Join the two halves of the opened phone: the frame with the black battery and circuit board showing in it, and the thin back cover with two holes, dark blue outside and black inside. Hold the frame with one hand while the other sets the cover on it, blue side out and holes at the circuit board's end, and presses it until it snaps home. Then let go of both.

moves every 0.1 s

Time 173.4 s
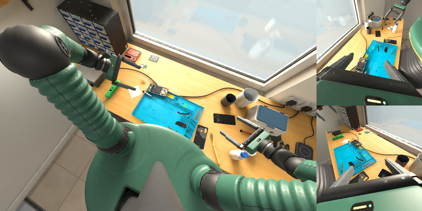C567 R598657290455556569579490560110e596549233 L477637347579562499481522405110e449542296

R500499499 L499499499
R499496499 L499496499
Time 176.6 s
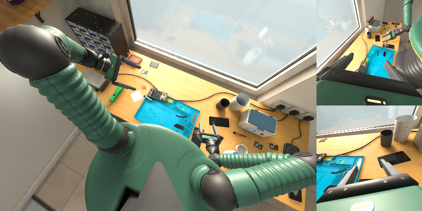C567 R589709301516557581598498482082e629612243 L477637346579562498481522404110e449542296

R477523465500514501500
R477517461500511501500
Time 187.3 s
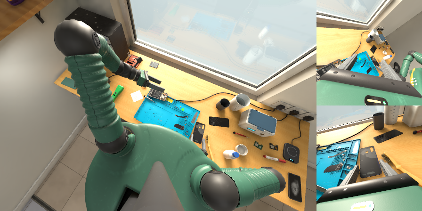C567 R576726281529556577594500465072e623648229 L510660347585552489519450415084e455555318

hold
R499499500500500501492
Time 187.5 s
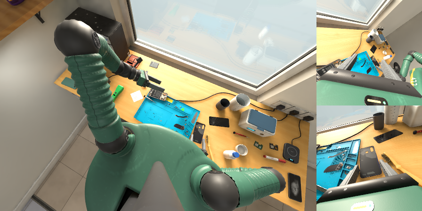C567 R576726281529556577594500465072e623647229 L510660347585552489519450415084e455555318

hold
hold
hold
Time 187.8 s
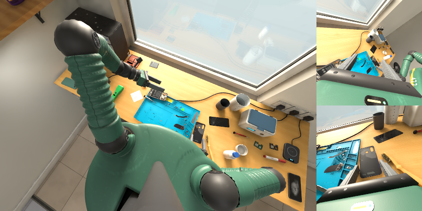C567 R576726281529557577594501465072e623647229 L510660348585552489519450415084e455555318

R503490506 L504502499497498500500
R507480513 L509505500494496500500
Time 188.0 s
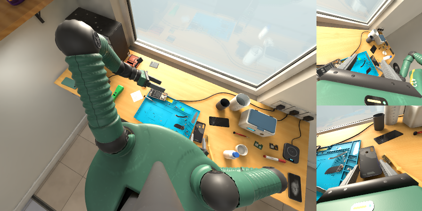C567 R577724283528557577594501465072e624646229 L512661348585552489521448417084e455555319

R509475524502502504500 L514508500491495499500
R509475532504505508500 L516510501489494499500
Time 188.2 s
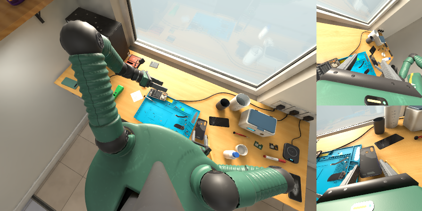C567 R578720287528557577593503464072e626641230 L514662348585551488523444420084e456557321

R506480532506507512500 L516511500488494499500
R502485527507508514500 L517510500489493499500
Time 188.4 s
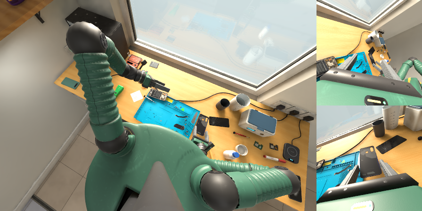C567 R580715295527556578589515458072e627637230 L518665348586549487526435429084e457560323

R498489521508508515500 L517510500489493499500
R497490518508508515500 L517510500489493499500
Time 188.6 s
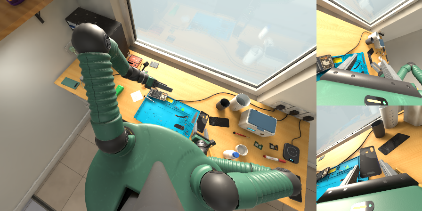C567 R579713299526555580584527454072e627637229 L522668348587547488529429436084e458562326

R496490516508508515500 L517511500489494500500
R495490516508508515500 L517511500489493500500
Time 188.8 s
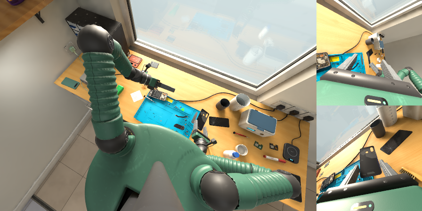C567 R578711303525553581578539451072e627638227 L526670348588546488532424443084e459565328

R495490515508508515500 L517510501489493499500
R495490514508508515500 L516510500489493499500
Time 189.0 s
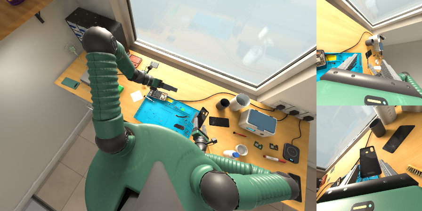C567 R577710306524551582570550449072e626639225 L529673349589544489534420451084e460568330

R495489514507508516500 L516510500488493499500
R495489514507507516500e492513481 L516510501488493499500
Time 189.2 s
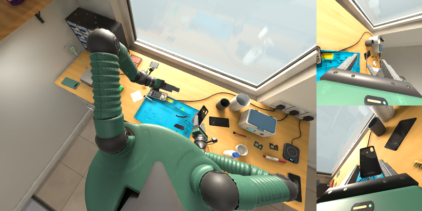C567 R577708309523550583563558448072e625641223 L532675349590543489535416458084e461571333

R495489514507508515500e489520474 L517510501489494499500
R495489514508508515500e488520479 L517510500489494500500
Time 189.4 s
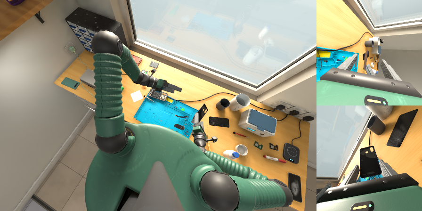C567 R575706313523549584550569447072e623645217 L537678349590541489536412469084e463574335

R495489513508508515500e490516489 L517510500489493500500
R495489514508508515500e491515493 L517511501489493499500
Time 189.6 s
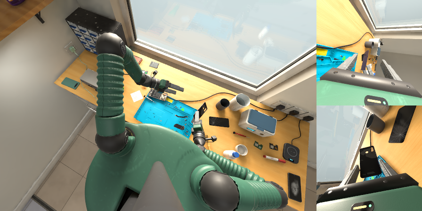C567 R575704316522546586539576449072e621649215 L540680349591540490537410478084e464577336

R495489514507508515500e490516495 L517511501489493499500
R495489514507508515500e490517496 L516511501489493499500
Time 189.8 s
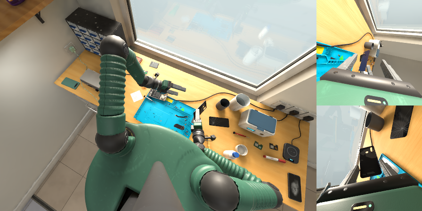C567 R574702319522545587527583451072e619652214 L544683350592539491538408488084e466581338

R495489513508508515500e489518496 L516510501489493499500
R494489513508508515500e487518497 L517510500489493499500
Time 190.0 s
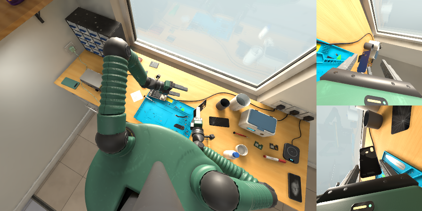C567 R573700322523542588515588454072e617656213 L548685350593537493537407497084e467584339

R495489514507508515500e486518498 L518510500489494500500
R496490514507508515500 L519511500488494500500
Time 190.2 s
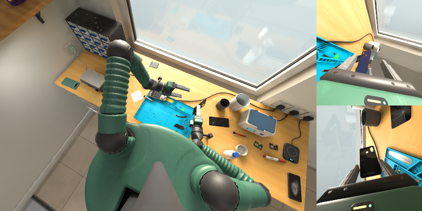C567 R572698325523541588502591458072e614660213 L552688350593537493537407506084e469587340

R496490514508508515500 L520512499488493499500
R495489513508508515500 L522512497489493499500
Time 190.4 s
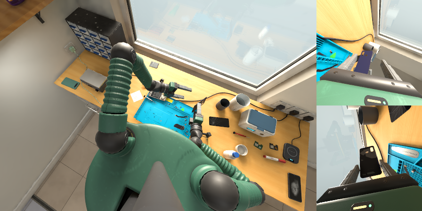C567 R571697327524539589493592462072e611664213 L555690350593535494536408514084e471591341

R495489513507508515500 L525510493492495500500
R495489513507508515500 L526508490495496500500
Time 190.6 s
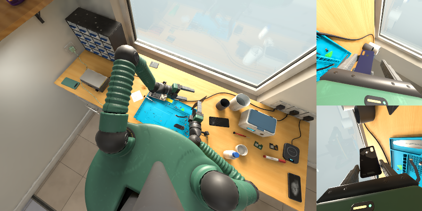C567 R570694331526537589477592469072e607668213 L562693348594535496535409523084e473595342

R496491511506507512500 L522506489497498500500
R497493508505505509500 L515503491499499500500
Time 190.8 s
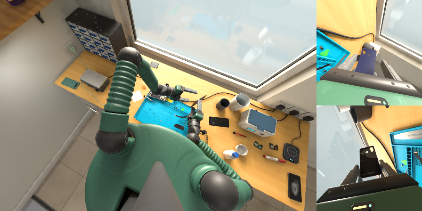C567 R569693333527535590468591474072e604671214 L566695346594535496535409525084e475597342

R498495504503502505500 L508500494
hold
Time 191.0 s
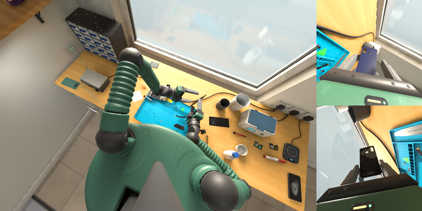C567 R569692334527535590465591475072e602672214 L568695346594534496534409525084e476598342

R499498499500500500500
hold
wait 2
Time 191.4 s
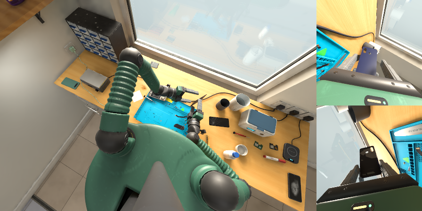C567 R569692334527535590465590475072e602672214 L568695346594535496534409525084e477598342

hold
R499498499 L499497499
hold
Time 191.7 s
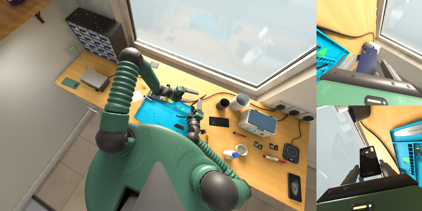C567 R569692334527535590465590475072e602672214 L567695346594535496534409525084e476597342

hold
hold
